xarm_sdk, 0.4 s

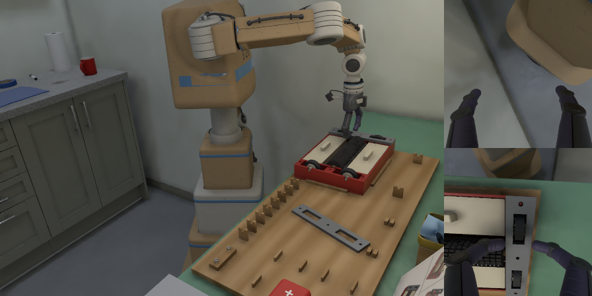R 433 -116 881, 2 -2 -100, 50 87 0, 41, tips 0 -28 130, 0 30 130. L 47 333 463, 9 0 -100, -76 -65 -6, 126, tips 0 75 146, 0 -74 147. Base. Camera 206 -1272 1409, -16 89 -43, 99 13 -9
right.set_servo_cartesian([433.1, -116.3, 881.4, -179.9, 1.7, 150.2])
right.set_gripper_position(276)
right.move_thumb(0.0, -28.0, 129.9)
right.move_index(0.0, 29.6, 130.4)
left.set_servo_cartesian([46.6, 333.4, 462.7, -176.3, -3.2, -49.8])
left.set_gripper_position(850)
left.move_thumb(0.0, 74.5, 146.0)
left.move_index(0.0, -74.0, 146.6)
base.move(0.0, 0.0, 0.0)

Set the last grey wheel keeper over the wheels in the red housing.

right.set_servo_cartesian([433.1, -116.5, 881.4, -179.8, 1.6, 150.2])
right.set_gripper_position(336)
right.move_thumb(0.0, -33.8, 130.9)
right.move_index(0.0, 33.6, 132.4)
left.set_servo_cartesian([46.8, 333.3, 462.7, -176.3, -3.2, -49.8])
left.move_thumb(0.0, 74.6, 146.0)
left.move_index(0.0, -74.1, 146.5)
base.move(0.2, -0.1, 0.0)
